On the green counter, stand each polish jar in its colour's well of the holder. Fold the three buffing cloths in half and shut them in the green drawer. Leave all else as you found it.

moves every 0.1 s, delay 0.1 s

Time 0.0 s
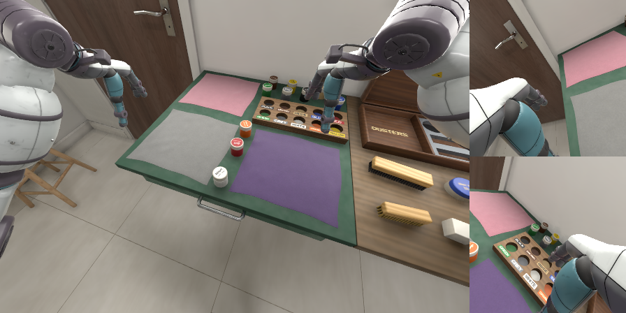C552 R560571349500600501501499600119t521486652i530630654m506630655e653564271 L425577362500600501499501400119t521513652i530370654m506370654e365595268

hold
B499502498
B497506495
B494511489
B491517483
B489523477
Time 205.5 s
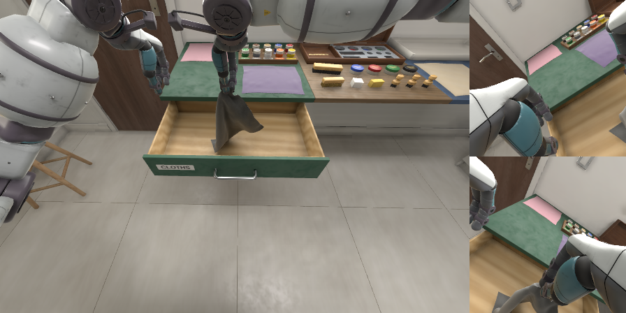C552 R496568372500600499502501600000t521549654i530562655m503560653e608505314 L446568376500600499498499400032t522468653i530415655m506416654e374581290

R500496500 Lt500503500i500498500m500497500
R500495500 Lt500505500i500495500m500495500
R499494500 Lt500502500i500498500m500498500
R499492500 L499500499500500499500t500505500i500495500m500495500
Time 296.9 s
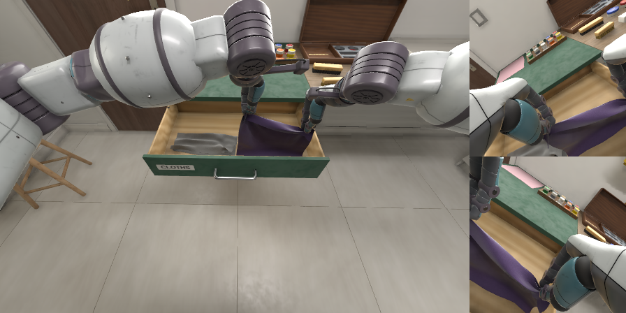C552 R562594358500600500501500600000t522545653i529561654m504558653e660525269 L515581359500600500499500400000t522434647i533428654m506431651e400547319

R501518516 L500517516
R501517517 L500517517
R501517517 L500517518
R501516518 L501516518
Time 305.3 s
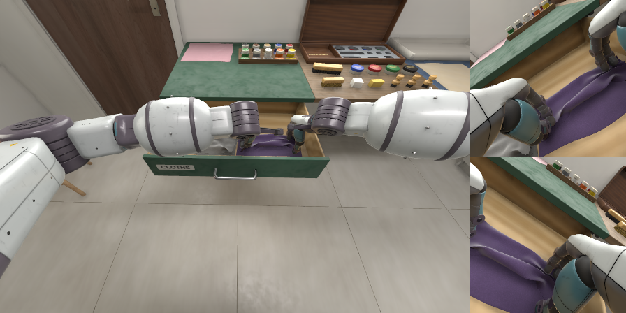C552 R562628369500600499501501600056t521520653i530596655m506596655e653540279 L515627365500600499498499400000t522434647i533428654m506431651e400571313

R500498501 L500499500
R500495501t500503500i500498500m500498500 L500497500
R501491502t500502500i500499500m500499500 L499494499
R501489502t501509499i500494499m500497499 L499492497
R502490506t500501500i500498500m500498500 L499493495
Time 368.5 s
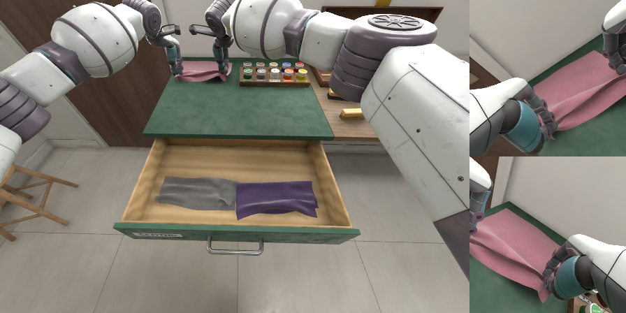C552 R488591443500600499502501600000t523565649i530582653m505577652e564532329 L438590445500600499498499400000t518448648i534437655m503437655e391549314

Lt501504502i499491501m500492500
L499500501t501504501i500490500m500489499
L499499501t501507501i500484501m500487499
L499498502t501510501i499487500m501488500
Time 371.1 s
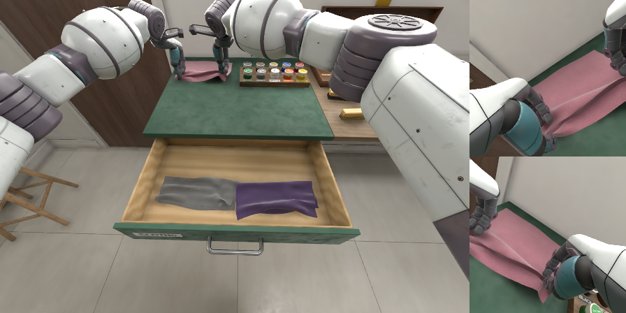C552 R488591443500600499502501600000t523565649i530582653m505577652e564532329 L440594448500600499497499400022t522461651i530420653m506417653e395550316

L500505500
L500503500
hold
hold
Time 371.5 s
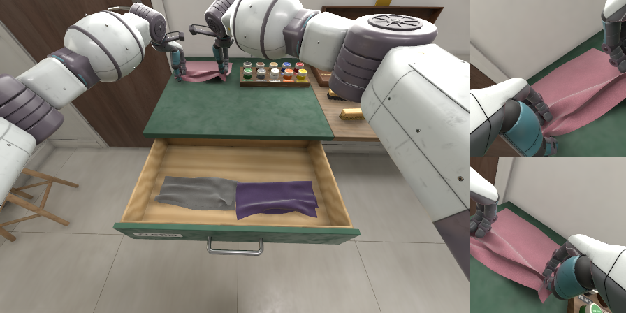C552 R488591443500600499502501600000t523565649i530582653m505577653e564532329 L440596448500600500497500400033t521469653i530416655m506415654e395551316

hold
L499501500
L499502500
L500504500
L500504500
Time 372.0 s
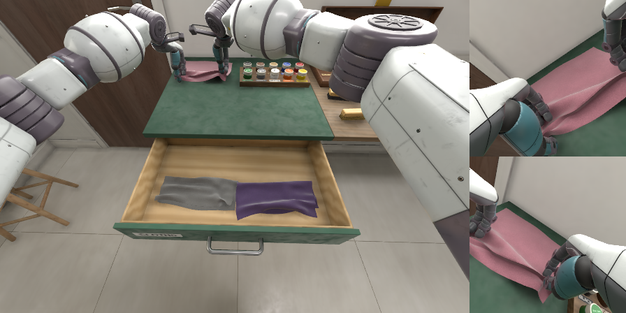C552 R488591443500600499502501600000t523565649i530582653m505577653e564532329 L439596448500600500497500400033t521469653i530415655m506415654e395551316

L500505500
hold
R500501501 L500505500
hold
hold
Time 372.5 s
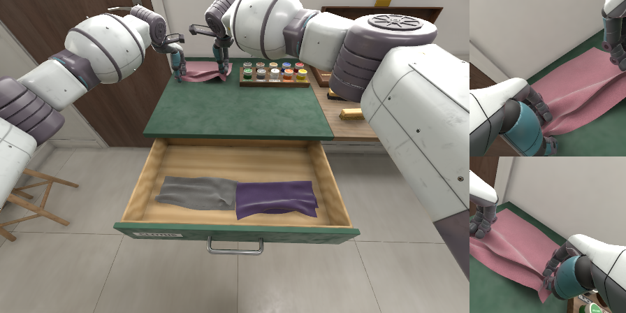C552 R488591443500600499502501600000t523565649i530582653m505577653e564532329 L439597449500600500497500400033t521469653i530416654m506416654e395552316

hold
L500506500m500499501
Li501499501
L500505500t500495500i500502500m500503500
Lt500494500i500504500m500505500
Li500505500
Lt500495500i500505500m500505500
Lt500495500i500501500m500505500
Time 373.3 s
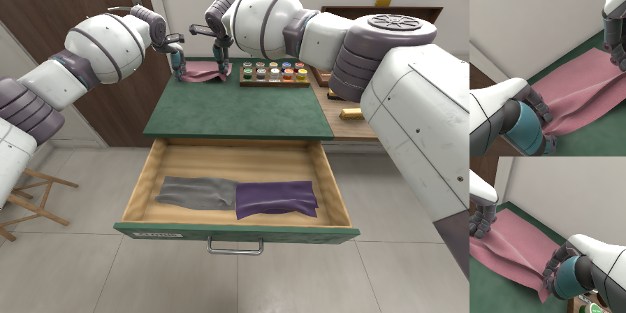C552 R488591443500600499502501600000t523565649i530582653m505577653e564532329 L439597449500600501497501400026t521464653i530418655m506419654e395552316

Lt500495500m500505500
Lt500495500m500505500
Lt500495500m500505500
Lt500495500m500505500
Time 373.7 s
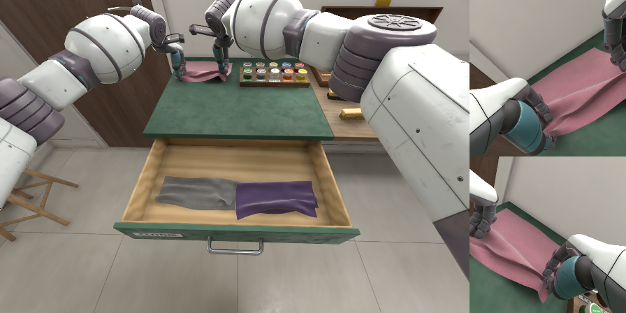C552 R488591443500600499502501600000t523565649i530582653m505577653e564532329 L439597449500600501498501400017t521458653i529417655m506425655e395552316

Lt500495500m500505500
Lt500495500m500505500
Lt500494500m500505500
Lt500493499m500506499
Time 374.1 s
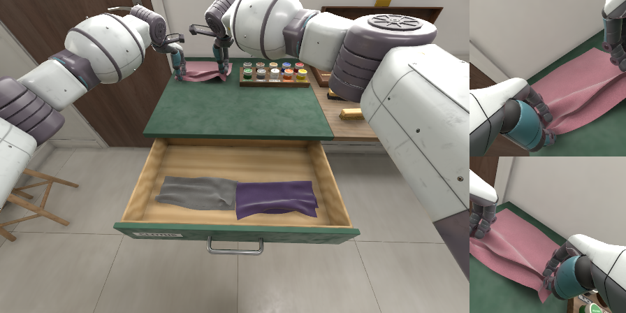C552 R488591443500600499502501600000t523565649i530582653m505577653e564532329 L439597449500600501497501400011t521455654i529417655m506430655e395552316

Lt500492499m500506500
Lt500491499m500506500
Lt500494498i500502499m500501499
Lt501482493i500511497m501505497
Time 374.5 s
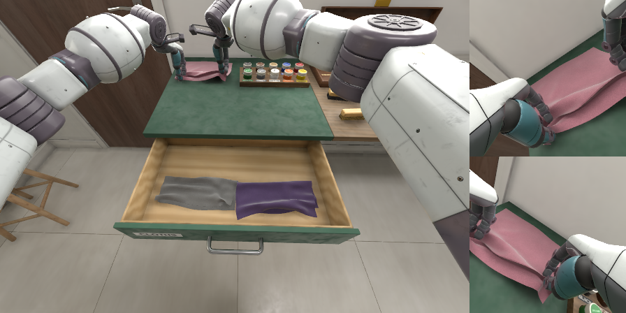C552 R488591443500600499502501600000t523565649i530582653m505577653e564532330 L440597449500600500497500400004t521451655i529418655m506435655e395552316

Lt503468486i500520494m501510494
L500505500t505459480i500524492m501514493
L500504500
Lt503463481
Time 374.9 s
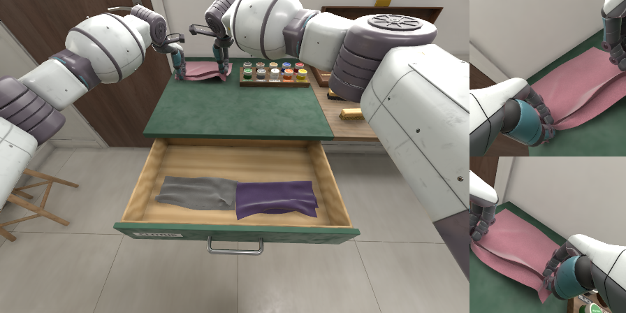C552 R488591443500600499502501600000t523565649i530582653m505577653e564532329 L440597449500600500497500400000t523446653i530426653m505435654e395552316

L499505500500500500500
hold
hold
hold
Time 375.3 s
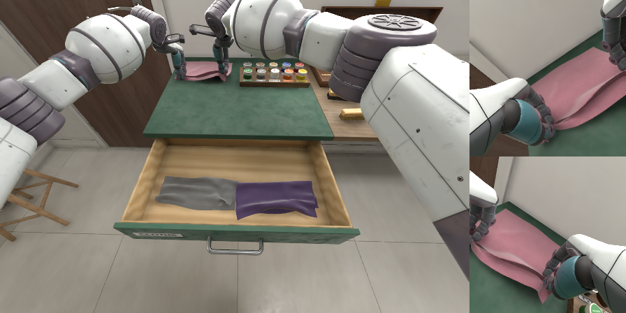C552 R488591443500600499502501600000t523565649i530582653m505577653e564532329 L440597449500600500497500400000t524446653i531426653m504437654e395552316

hold
L499503500
L499502500
L499499499
L499495499
L499492498
L499491497
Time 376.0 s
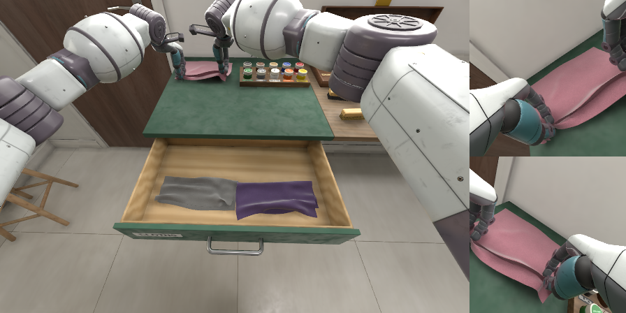C552 R488591443500600499502501600000t523565649i530582653m505577653e564532329 L439596448500600500497500400000t524446653i531426653m504437654e395552316

L499492495
L499492494
L498493494499499500500
L498494495
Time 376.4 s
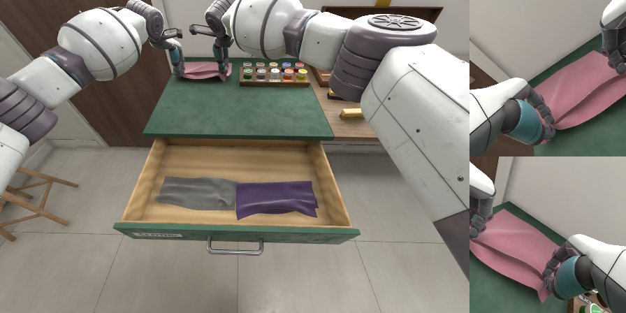C552 R488591443500600499502501600000t523565649i530582653m505577652e564532329 L439592446500600500497500400000t524446653i531426653m504437654e393551315

L499495496
L500497497
L500498498
hold
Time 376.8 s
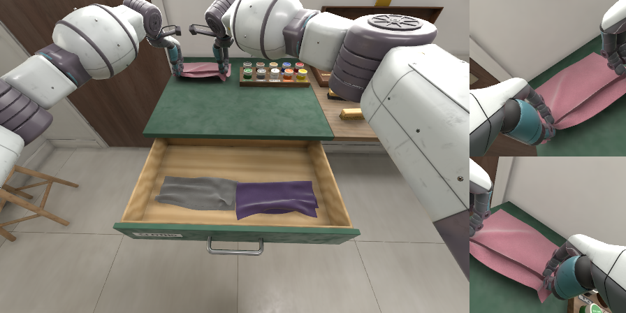C552 R488591443500600499502501600000t523565649i530582653m505577652e564532329 L439591445500600499498499400000t524446653i531426653m504437654e391550314

hold
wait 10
B498500500
B491500500
B478500500
